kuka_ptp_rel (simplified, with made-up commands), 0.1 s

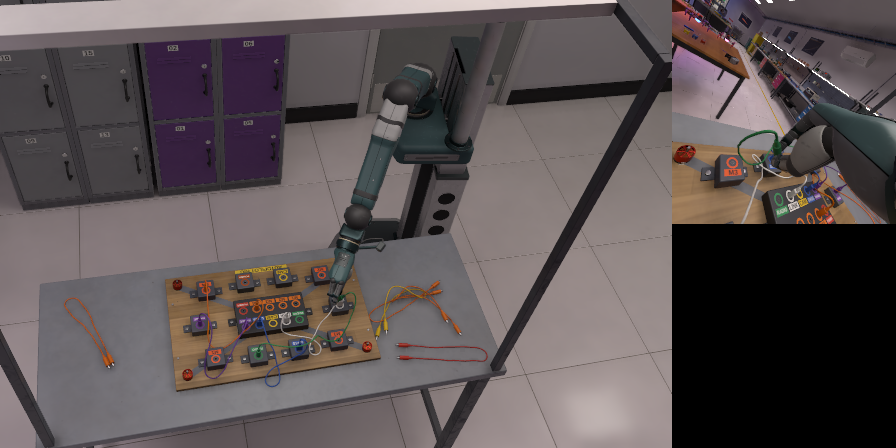R joints -64 55 79 -12 5, 372 695 163, 10 35 -93, 47 81 36, 0, tips 12 36 124, 16 58 125, 7 44 65. Torso joints 744. Base. Camera 641 1793 1846, -13 -62 -77, -99 9 10

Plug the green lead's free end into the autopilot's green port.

PTP_REL {A1 0.55, A2 0.97, A3 -1.72, A4 1.00, A5 3.58}
GRIP(0.0)
